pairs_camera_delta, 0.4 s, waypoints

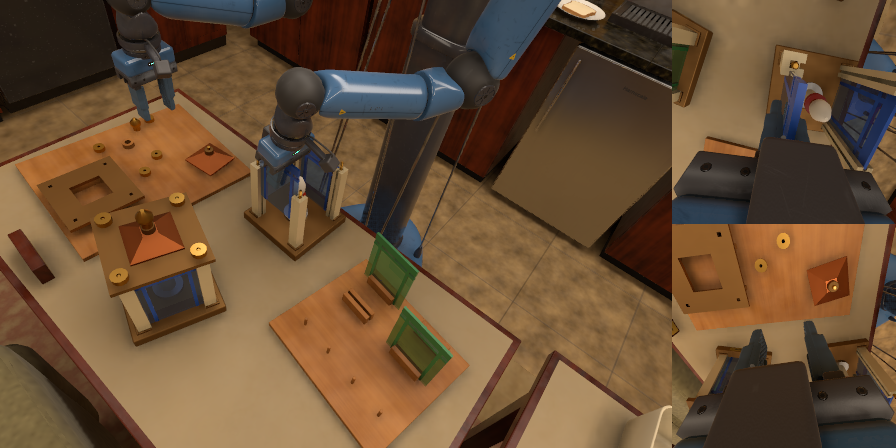R -360 -234 833, -13 62 77, 65 -53 54, 45. L -117 -89 820, -28 49 82, 66 -52 53, 7. Base. Camera 765, 13 -62 -77

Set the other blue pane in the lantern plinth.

R: position x=+1 y=+1 z=+0 rotation rx=+0.3 ry=-0.5 rz=-0.3 | L: position x=-7 y=+35 z=+43 rotation rx=+0.1 ry=-0.5 rz=+0.4 grip=-7 | base forward=+0 left=+0 turn_left=+0.0
